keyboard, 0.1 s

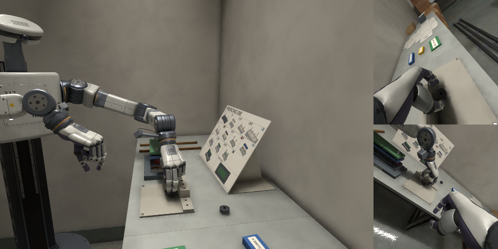R -276 270 640, 5 100 1, 99 -5 14, 8, tips 15 30 124, 15 63 125, 7 43 74, -10 40 66, -22 39 59. L -63 381 746, -1 100 0, -34 -1 94, 44, tips 15 -18 125, 23 -76 125, 6 -77 125, -10 -40 66, -22 -39 60. Base. Camera 1209, 0 22 98, 100 0 0

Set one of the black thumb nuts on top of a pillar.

R> x1
